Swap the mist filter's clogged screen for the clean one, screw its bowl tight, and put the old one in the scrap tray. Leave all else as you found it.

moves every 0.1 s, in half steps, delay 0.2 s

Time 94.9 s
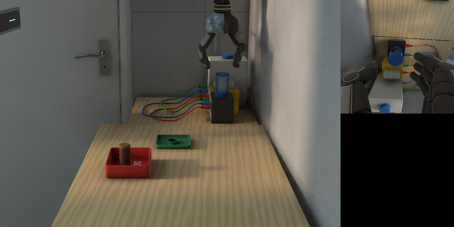C515 R543589751500600500400500501088t500445676i530552678m500557678r470551678e437478760

R399474483498486501500t500497500m500503500
R403484482499488503500m500499500
R414488482499488503500m500498500e452438514
R434490486499492503500m500497500
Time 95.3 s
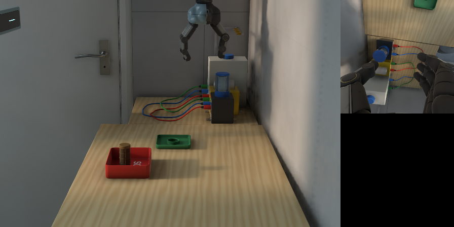C515 R525582748501600500400501492104t500438676i530560678m500564678r470560678e426458763

R455492492499494503500m500497500
R479496494
hold
R500500500
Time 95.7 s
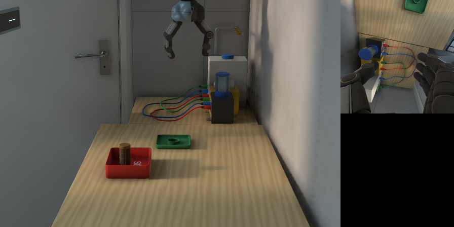C515 R513580746500600500401500486101t500438676i530560678m500562678r470560678e418448765

hold
hold
R500500500
hold
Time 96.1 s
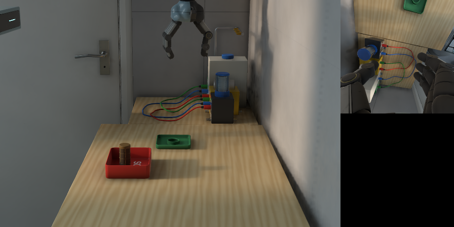C515 R513580746500600500401500486100t500438676i530560678m500561678r470560678e418447765

hold
hold
hold
hold
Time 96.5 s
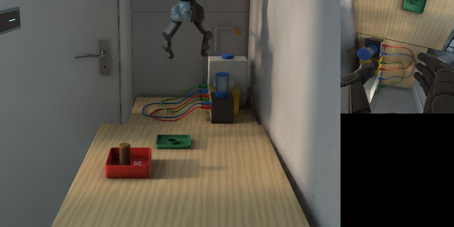C515 R513580746500600500401500486100t500438676i530560678m500561678r470560678e418448765

hold
hold
hold
hold
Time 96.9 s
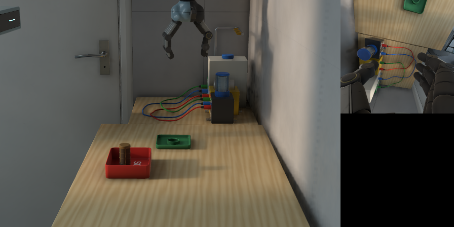C515 R513580746500600500401500486100t500438676i530560678m500561678r470560678e418448765

done
